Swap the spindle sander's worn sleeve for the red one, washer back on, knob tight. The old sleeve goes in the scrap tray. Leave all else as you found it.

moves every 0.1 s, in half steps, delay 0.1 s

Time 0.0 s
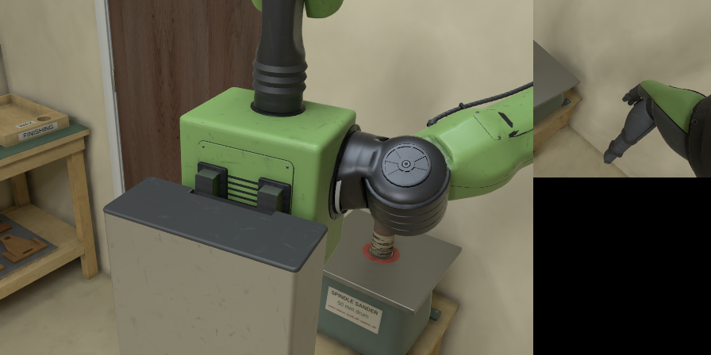C528 R657647489500600500543500590096t515488623i521606624m504606625r487607622e623545423

hold
Rm500498500
Ri498500500m500481499r500489501
Ri496500500m500456485r500458494
Ri495500500m502445462r502437467
Rm502460457r503450448
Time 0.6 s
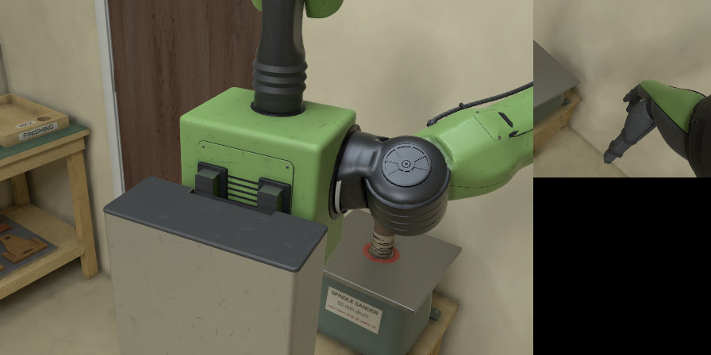C528 R657647489500600500543500590080t515488623i517606624m504560609r488561613e623545423

Ri498500500m502483470r502479458
Rr501497480
Rm500499494r500499493
Rm500500495r500500495
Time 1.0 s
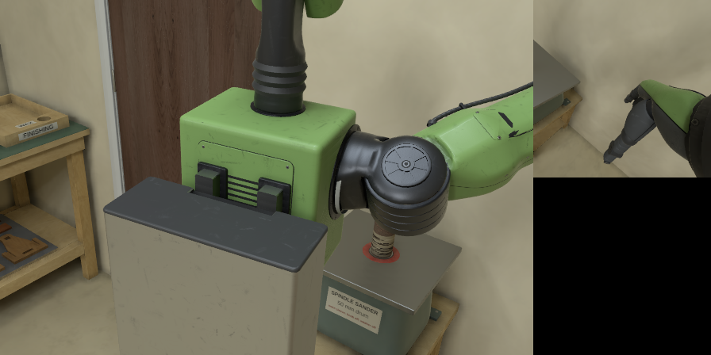C528 R657647489500600500543500590071t515488623i515605624m506543578r490540570e623545423

B500500502
B500500508
B500500516
B500500525
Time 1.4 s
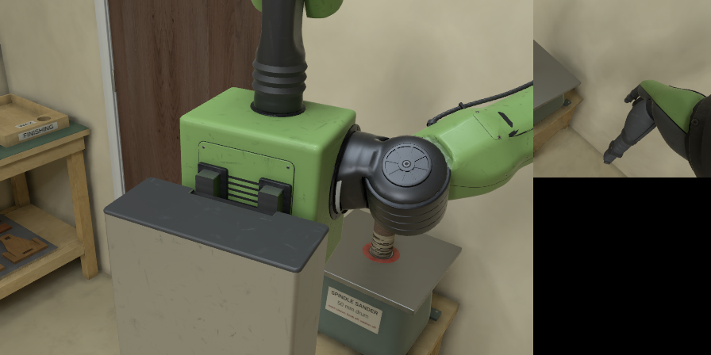C528 R655646492500600500541500591072t515488623i515605624m506544574r490540566e623545426

R498500504 B500500532
B500500540
B500500547
R498500502 B500500554
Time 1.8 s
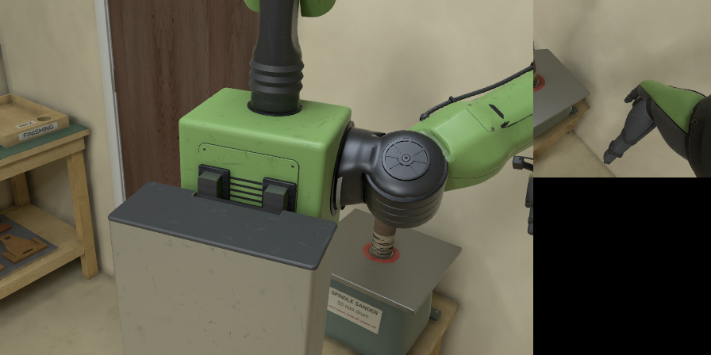C528 R644647509500600500530500595072t515488623i515605624m506544574r490540566e619545439

B500500560
B500500566
B500500570
B500500575
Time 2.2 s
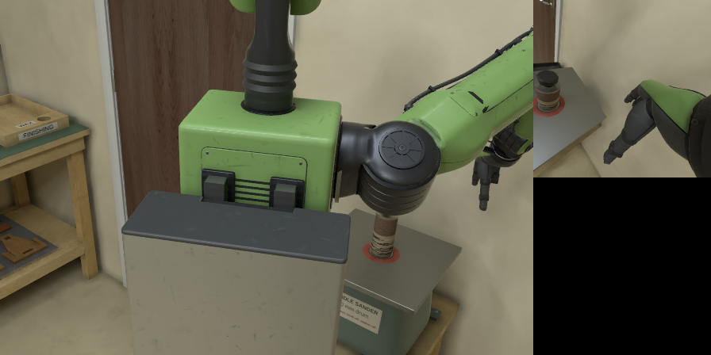C528 R622647534500600500512500599072t515488623i515606624m506544574r490540566e610545461

R498498500 B500500579
B500500583
B500500585
B500500586
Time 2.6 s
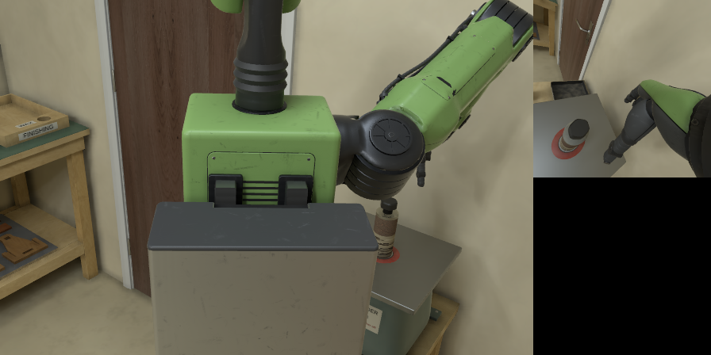C528 R587646558500600500488500599072t515488623i515606624m506544574r490540566e593545485

R498500500 B500500587
B500500587
B500500586
B500500585
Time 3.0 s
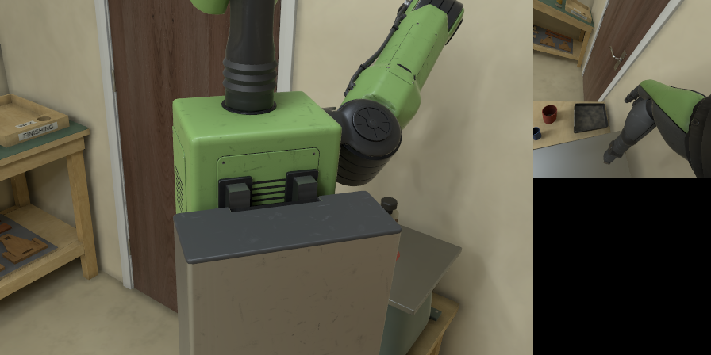C528 R545647575500600500464500593072t515488623i515606624m506544574r490540566e570545505

B500500583
B500500580
B500500577
B500500572
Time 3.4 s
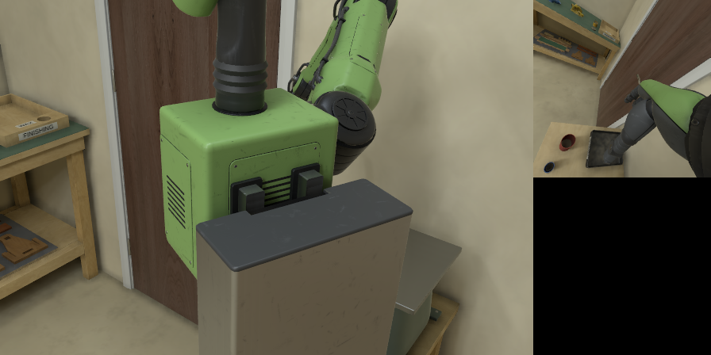C528 R504647580500600500443500582072t515488623i515606624m506544574r490540566e544545518

B500500565
B500500560
R502498498 B500500554
B500500548
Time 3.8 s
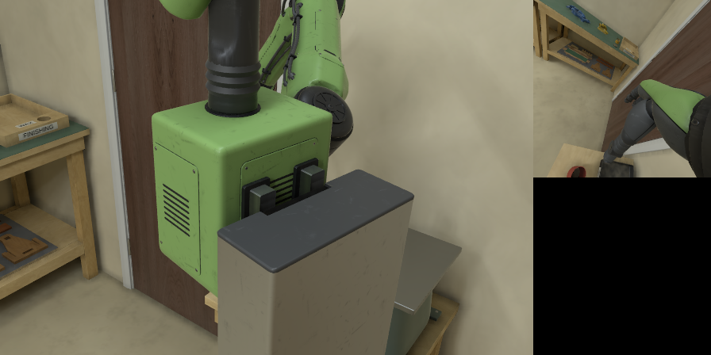C528 R472647578500600500429500571072t515488623i515606624m506544574r490540566e522545524

R502498500 B500500540
B500500532
R502500500 B500500525
R504500500 B500500517
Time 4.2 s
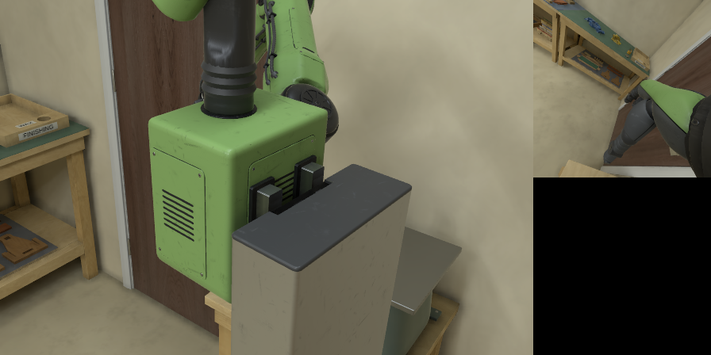C528 R455646574500600500423500563072t515488623i515606624m506544574r490540566e510545525

R504500500 B500500509
B503500502
B509500500
B518500499
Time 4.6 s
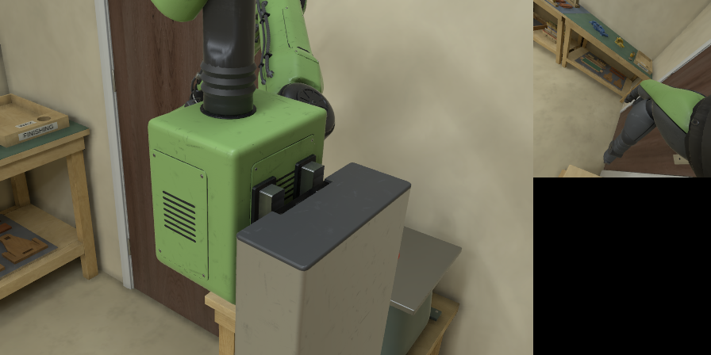C528 R452646574500600500422500562072t515488623i515606624m506544574r490540566e508545526

B528500499
B537500500
B545500500
B552500500
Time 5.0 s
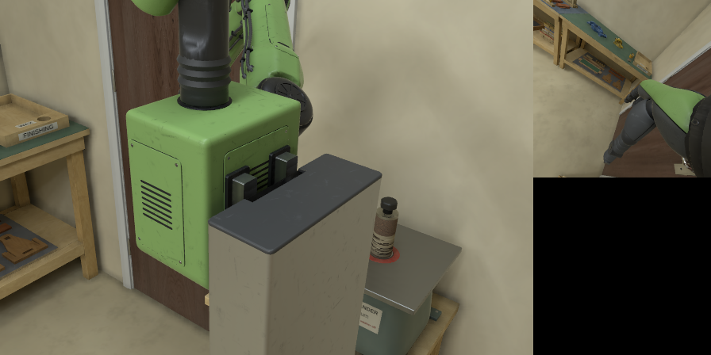C528 R440646583500600500422500562072t515488623i515606624m506544574r490540566e497545535

B558500500
B563500500
B568500500
B571500500
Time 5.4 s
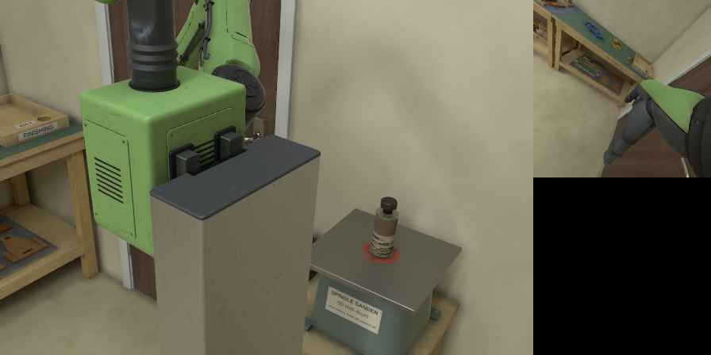C528 R420646599500600500422500562072t515488623i515606624m506544574r490540566e476545551

B573500500
B573500500
B572500499
B569500499
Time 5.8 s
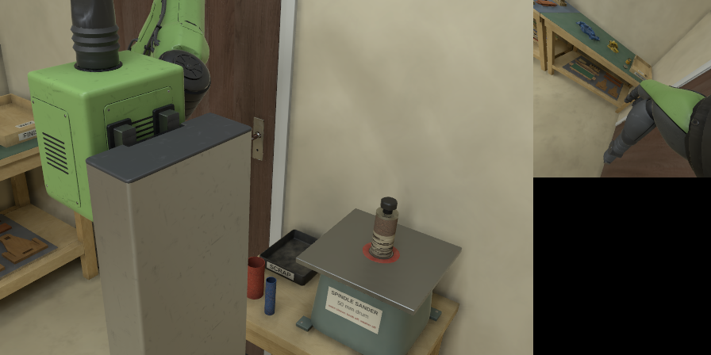C528 R396647618500600500422500562072t515488623i515606624m506544574r490540566e453545570

B566500500
B562500500
B556500500
B549500500
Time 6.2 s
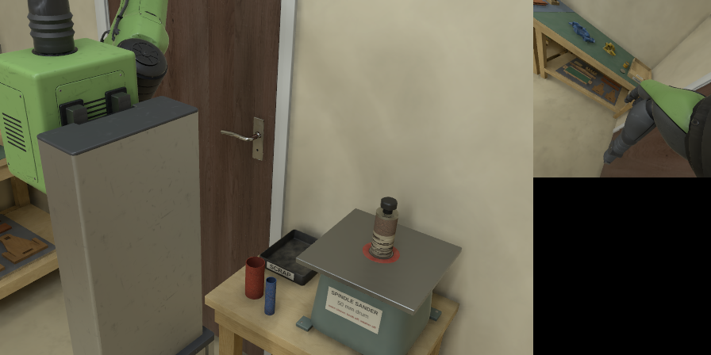C528 R376647635500600500422500562072t515488623i515606624m506544574r490540566e432545586

B541500500
B534500500
B525500500
B515500500
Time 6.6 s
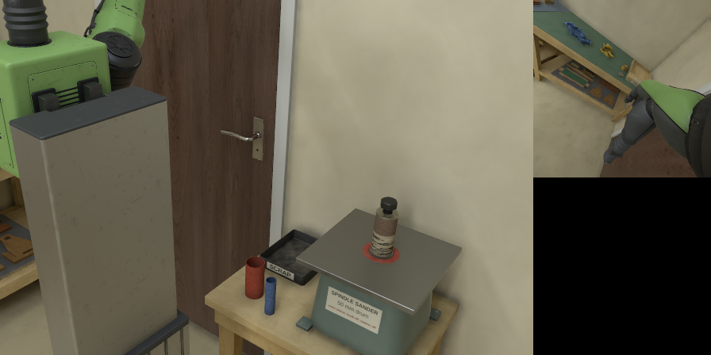C528 R364647644500600500422500562072t515488623i515606624m506544574r490540566e421545596

hold
B501500496
B501500489
B502500480
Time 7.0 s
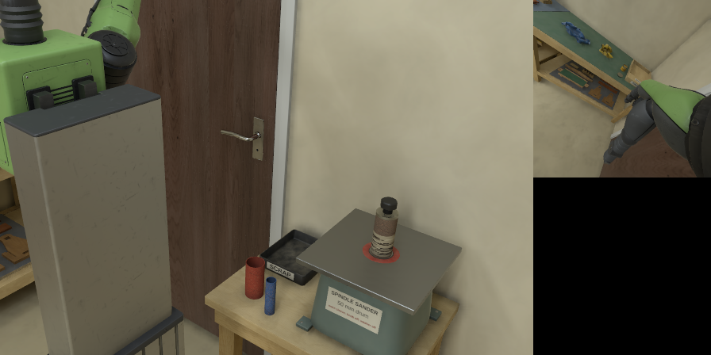C528 R366646645500600500423500563072t515488623i515606624m506544574r490540566e421545597

R500502502 B503500472
B504500464
B505500458
R504498500 B505500451
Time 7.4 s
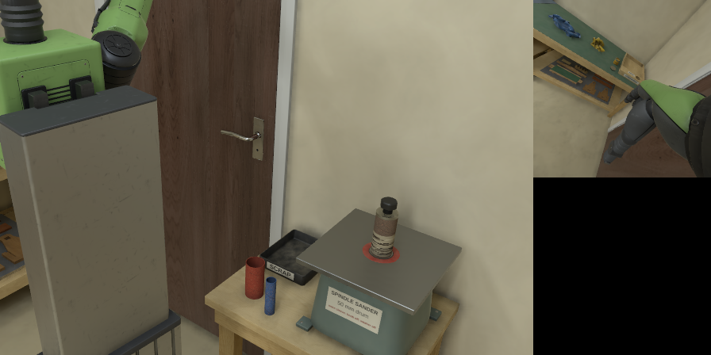C528 R381647650500600500429500570072t515488623i515606624m506544574r490540566e432545596

B506500444
B507499438
B508499433
R500500500 B508499428
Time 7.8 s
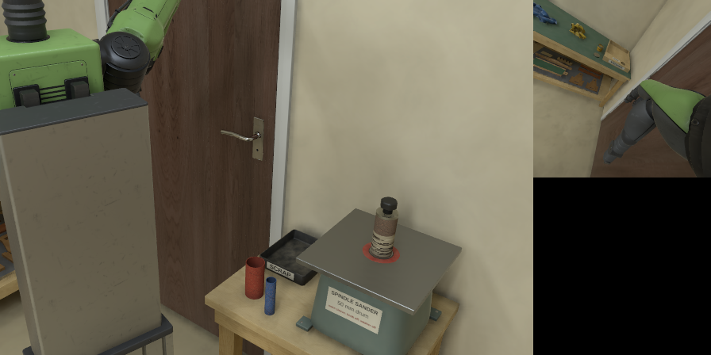C528 R411647655500600500443500582072t515488623i515606624m506544574r490540566e451545593

B508499425
R502500498 B509499421
B510499418
B510499416
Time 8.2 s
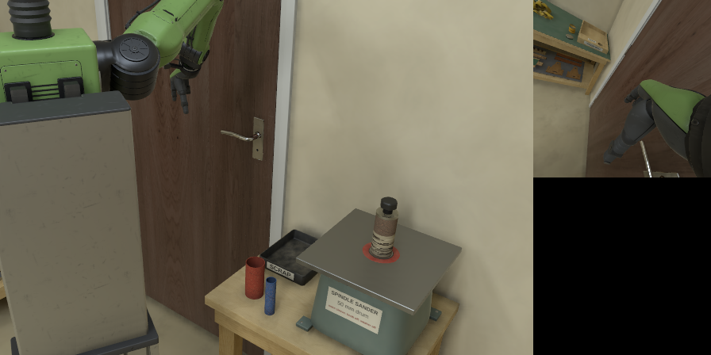C528 R450647653500600500463500593072t515488623i515606624m506544574r490540566e475546584

B510499414
B510499413
B510499413
B509499413
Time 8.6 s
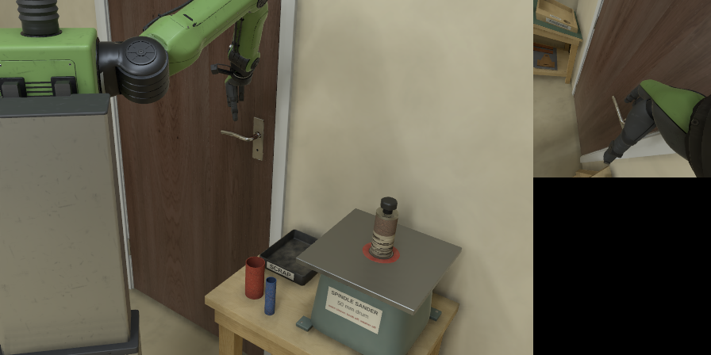C528 R491647641500600500487500599072t515488623i515606624m506544574r490540566e498546567

B509499415
B509499417
B509499420
B509499423
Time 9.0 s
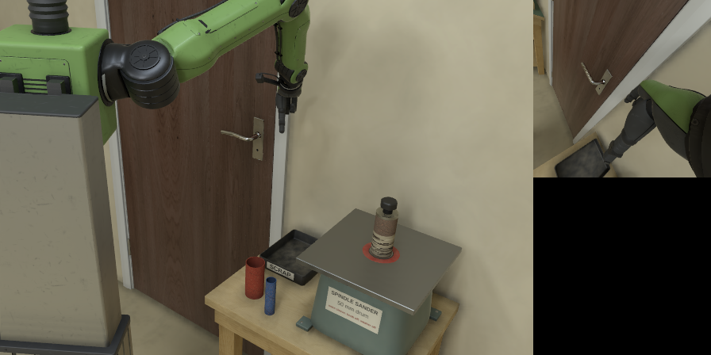C528 R526647620500600500511500599072t515488623i515606624m506544574r490540566e515546547

B508499428
B508499433
B507499438
B506499443
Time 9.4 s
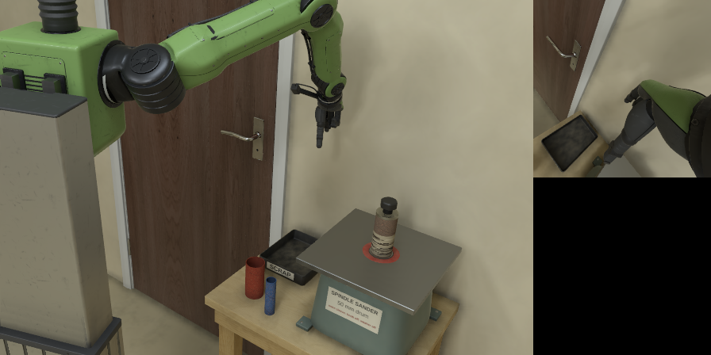C528 R551647597500600500531500595072t515488623i515606624m506544574r490540566e525546527

R498500502 B505499450
B505499457
B504499464
R498500504 B503499472
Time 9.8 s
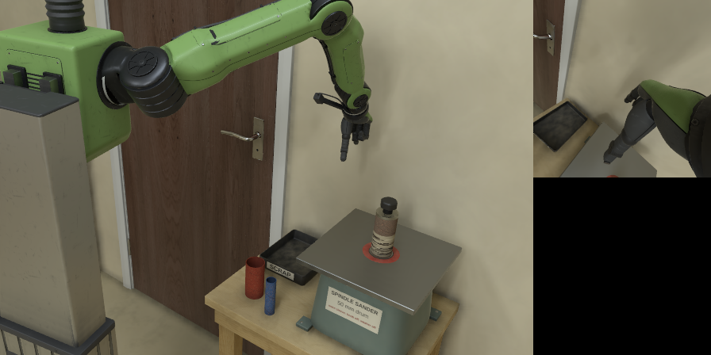C528 R564647579500600500543500590072t515488623i515606624m506544574r490540566e530545513

B502499479
B501499487
R498500502
hold
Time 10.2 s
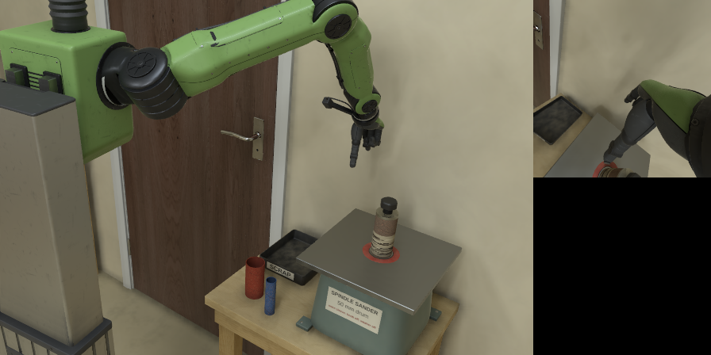C528 R567647573500600500547500588072t515488623i515606624m506544574r490540566e531545509

hold
R503502492503498490500t500508502i500492502 B500500500
R508504481508498479500t500512501i500489501
R513504467507496466500t500512501i500488501
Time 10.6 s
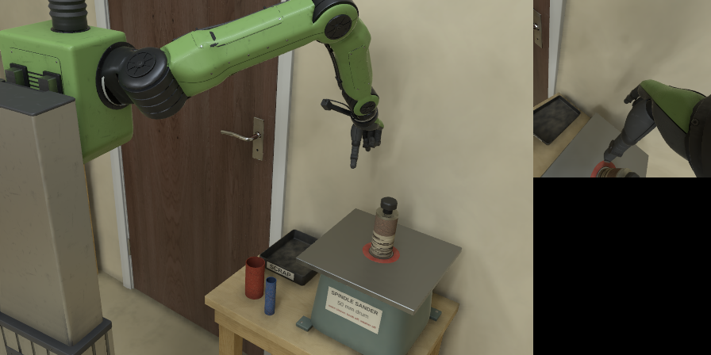C528 R568647572507600502546495589061t515495625i515598626m506544574r490540566e531546506

R514506457504494456500t500511500i500489500
R519508445494490449500t500504500i500495500
R526510438486488449500t500504500i500496500
R530512436482486458500t500504500i500496500r500500499
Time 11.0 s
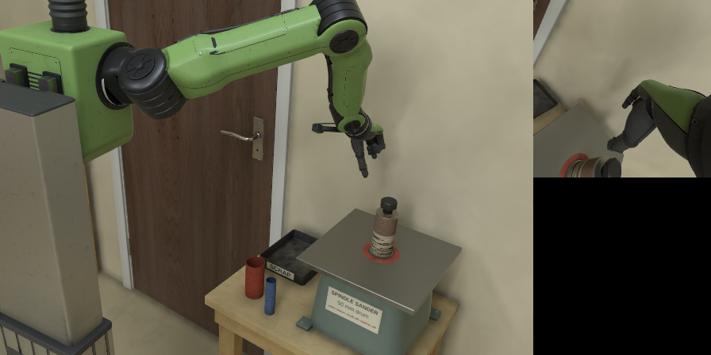C528 R574648561540592501536483592047t515504625i515588625m506544574r490540566e534550494

R538508437481488466500t500515500i500485500m500500498r500500497
R565478441495504469500t500502500i500497500m501500500r500500499
R595442442513524469500i500504500m500500501r500500501
R610416435531544471500m500500501
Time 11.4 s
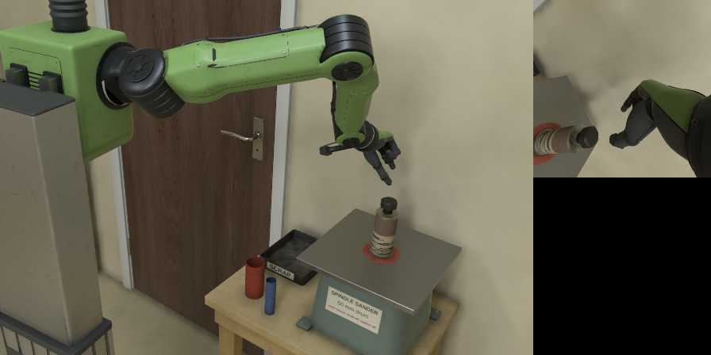C528 R588643548560580496535478591038t515510625i515583626m507543574r490540565e536557477

R609410421538556473500t500497500
R594424410542562478500
R576444406540564483500
R556470411539564491500e481614446
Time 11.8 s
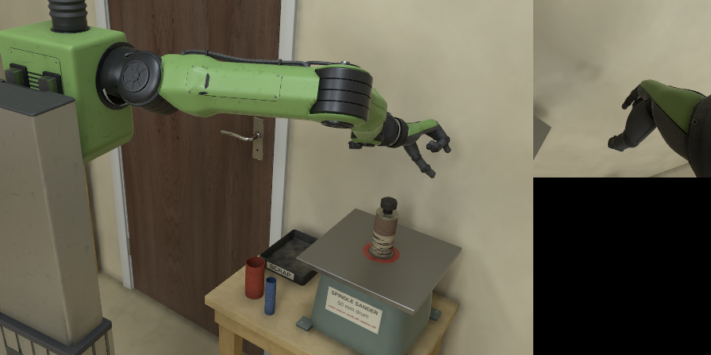C528 R608628530569572489562449560043t515507625i515586626m506544574r490540566e533574458

R537492419538562499500e479622466
R518518435535560509500
R502532452533556515500
R480552478532552521500
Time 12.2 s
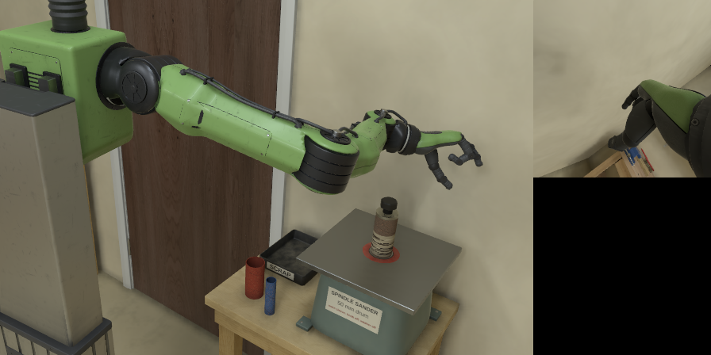C528 R612632516558579481581444514043t515507625i515586626m506544574r490540566e528601456

R463560505530546527500
R447566537527538534500
R434564566527532540500
R419554595526524544500
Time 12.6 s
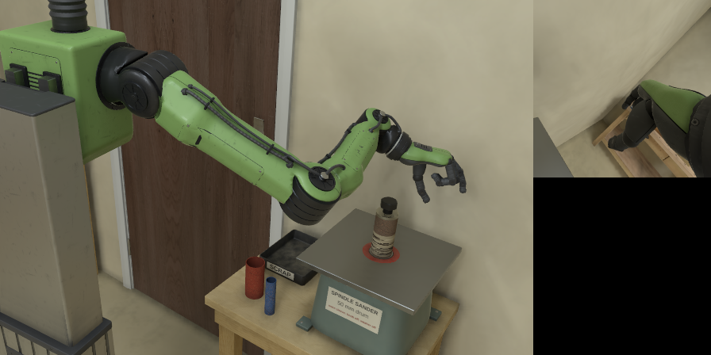C528 R601646523532594486591465479043t515507625i515586626m506544574r490540566e524621472

R410544615524518544500
R414532609521512540500
R432528586515508533500
R464540545508506519500
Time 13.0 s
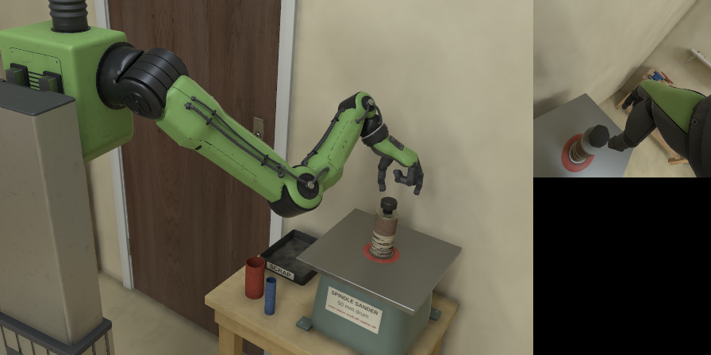C528 R583654545503600499594496466043t515507625i515586626m506544574r490540566e519631495

R491554509
R503554492500498502500
R504540496500496500500
R500522502
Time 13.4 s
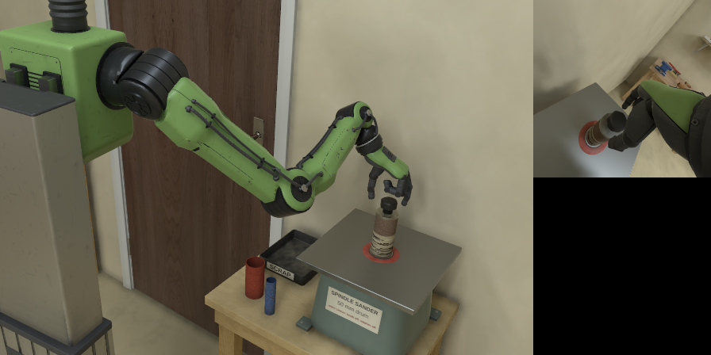C528 R582664546500600500594500466043t515507625i515586626m506544574r490540566e516634495

hold
hold
hold
R501498516500488500500
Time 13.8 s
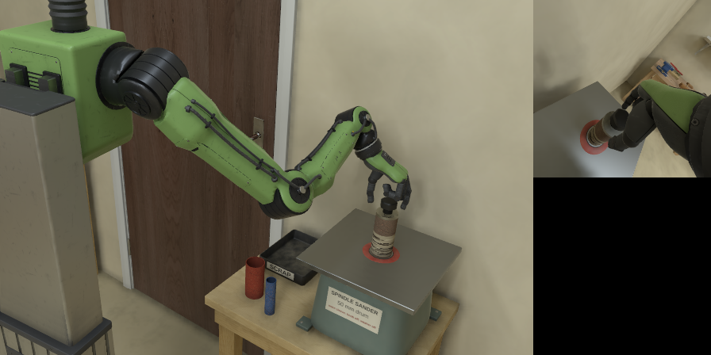C528 R582665546500600500594500467043t515507625i515586626m506544574r490540566e516634495

R499498536500478500500
R484498545500474500500
R468498539500476500500
R463500515
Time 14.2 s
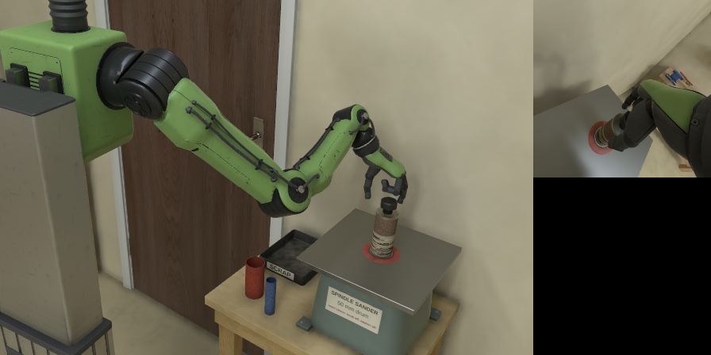C528 R579665554500600500598500483043t515507625i515586626m506544574r490540566e514636498

R465500491500500500500
R465498483500506500500
R461500485
R462500477500510502500i498496500
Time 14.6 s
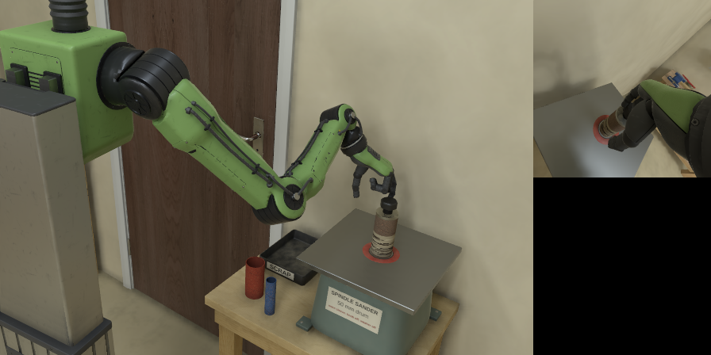C528 R572665553501600500599500483045t515507625i519591626m506544574r490540566e512639494

R471500463500516502500i497495500
R490500453498524502500i495496500
R512502453498528502500i495502499
R533504469500524502500i495507499
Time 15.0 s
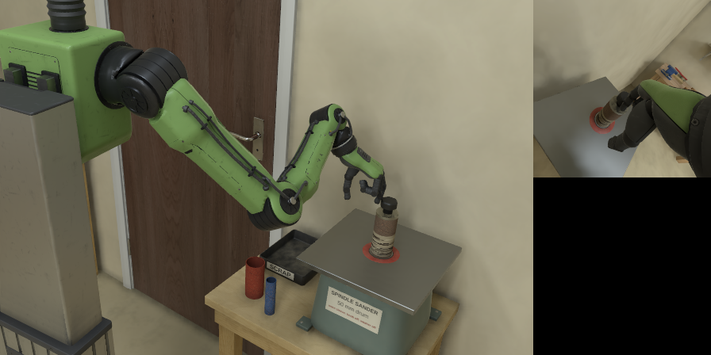C528 R568664546500600500595500470039t515507625i516578626m506544574r490540566e512639490

R543504488500516500500i495510499
R544502506500504500500i497512500
R538500519500494500500i499509500
R523498530500484500500
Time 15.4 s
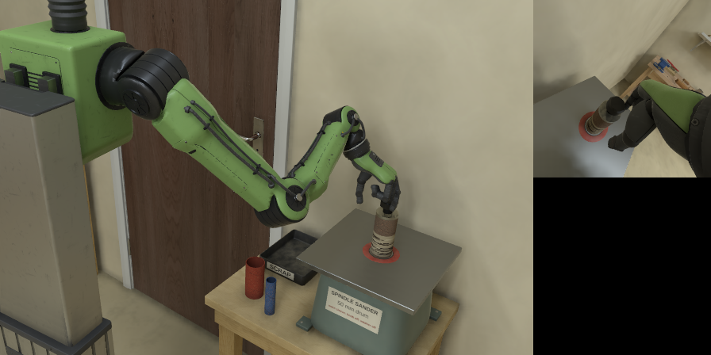C528 R577664545500600500594500465045t515507625i512591625m506544574r490540566e514636493

R507498537500478500500i501500500
R487498533500478500500i502497500
R471498528500482500500i503493501
R461498515500488498500i503489501
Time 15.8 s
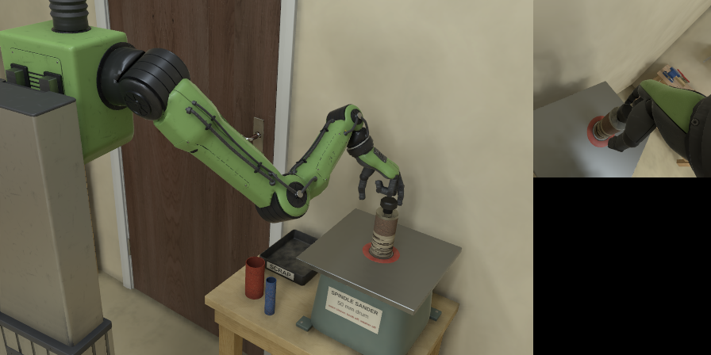C528 R576664551500600500598500479050t515507625i514600623m506544574r490540566e513637495

R454498500i502484502
R458498480500506500500i499480502
R469498465500516502500i496480501
R490500453498526502500i495486500
